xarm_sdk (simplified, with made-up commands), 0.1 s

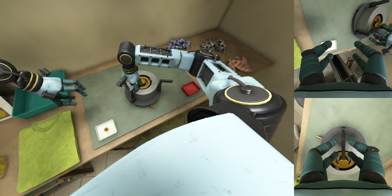R 453 -174 178, 0 0 -100, 92 40 0, 25, tips 19 -21 131, 19 21 131, -19 21 131, -19 -20 131. L 488 76 266, -5 -47 -88, -10 -88 47, 52, tips 19 34 131, 19 -34 131, -19 -34 131, -19 34 131. Base. Head -34 59. Camera 110 -38 665, 43 -29 -86, -56 -83 0
right.set_servo_cartesian([452.7, -173.6, 177.8, 180.0, 0.0, 113.5])
right.set_gripper_position(192)
right.move_thumb(18.7, -20.7, 131.4)
right.move_index(18.6, 20.7, 131.3)
right.move_middle(-18.6, 20.6, 131.0)
right.move_ring(-18.6, -20.5, 131.1)
left.set_servo_cartesian([487.7, 76.2, 266.1, 152.0, -0.2, -6.7])
left.set_gripper_position(396)
left.move_thumb(18.6, 34.1, 131.2)
left.move_index(18.6, -34.1, 131.5)
left.move_middle(-18.6, -34.1, 131.5)
left.move_ring(-18.6, 33.9, 131.3)
base.move(0.0, 0.0, 0.0)
head.move(-33.9, 59.0)

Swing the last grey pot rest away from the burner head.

right.set_servo_cartesian([453.5, -173.3, 159.6, 179.9, 0.0, 113.5])
right.set_gripper_position(193)
right.move_thumb(18.7, -20.8, 131.3)
right.move_index(18.6, 20.8, 131.2)
right.move_middle(-18.6, 20.1, 131.0)
right.move_ring(-18.6, -20.6, 131.6)
left.set_servo_cartesian([487.9, 76.2, 266.0, 152.0, -0.2, -6.7])
left.set_gripper_position(400)
left.move_thumb(18.6, 34.4, 131.2)
left.move_index(18.6, -34.5, 131.5)
left.move_middle(-18.6, -34.5, 131.5)
left.move_ring(-18.6, 34.2, 131.5)
base.move(0.0, -0.1, 0.0)
